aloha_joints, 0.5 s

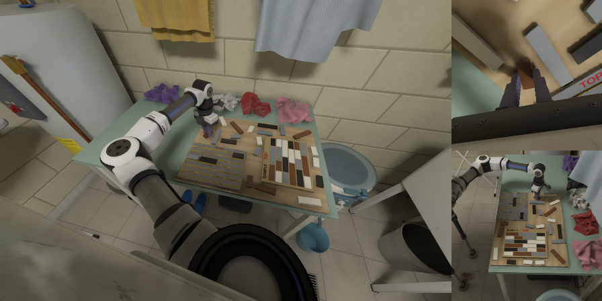R joints -71 91 88 84 89 92 9, 747 284 811, 0 0 -100, -37 -93 0, 22. Torso joints 532. Base. Camera 244 24 1320, 62 20 -76, 31 -95 0
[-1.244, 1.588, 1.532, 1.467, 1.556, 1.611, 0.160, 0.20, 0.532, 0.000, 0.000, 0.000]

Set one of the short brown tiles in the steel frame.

[-1.322, 1.632, 1.479, 1.668, 1.500, 1.656, 0.256, 0.00, 0.532, 0.000, 0.000, 0.000]
